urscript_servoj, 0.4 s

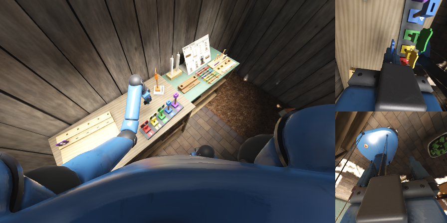R joints -9 -48 135 0 -86 9, 150 -204 926, 1 0 -100, 0 -100 0, 94. L joints -13 25 88 7 -105 -41, 583 73 1030, 10 -14 -99, -83 -56 -1, 4. Torso joints 811. Base. Camera 94 -9 1718, 47 -7 -88, -14 -99 0
servoj([-0.1617, -0.8396, 2.3496, -0.0004, -1.5046, 0.1628]) # right
rq_move(0) # right
servoj([-0.2290, 0.4355, 1.5300, 0.1166, -1.8344, -0.7122]) # left
rq_move(244) # left
set_torso([0.811])
set_base([0.000, 0.000, 0.0000])

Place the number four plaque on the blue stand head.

servoj([-0.4046, 0.5378, 1.4460, 0.0939, -1.8327, -0.5135]) # left
rq_move(254) # left
set_base([0.000, 0.000, 0.0001])
